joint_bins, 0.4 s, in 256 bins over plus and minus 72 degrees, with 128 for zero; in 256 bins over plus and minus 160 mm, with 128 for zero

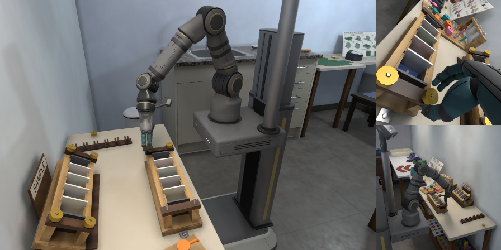R joints -23 17 -16 122 63 42 -111, 419 156 94, 0 0 -100, 33 94 0, 35, tips 13 16 104, 20 63 105, 6 64 105. Torso joints 507. Base. Camera 505 902 540, -26 -86 -44, -96 29 1

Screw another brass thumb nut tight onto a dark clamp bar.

128 129 128 128 129 128 127 100 128 130 128 128 126 128 128 124 128 128 128 128 128
